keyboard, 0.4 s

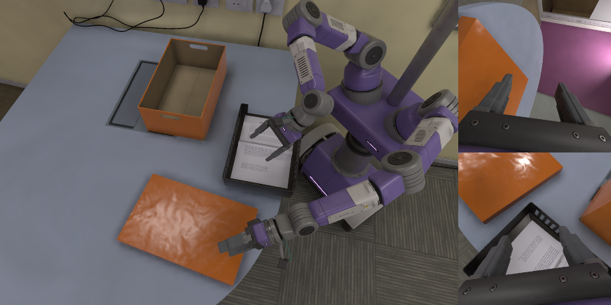R 93 833 517, -64 75 -16, -55 -30 78, 79. L -19 876 204, -91 31 -27, -30 -95 -9, 72. Camera 1769, -1 86 51, 100 2 0

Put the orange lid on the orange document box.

R> a11 f7 s36 i6 q20 j9 L> f34 s3
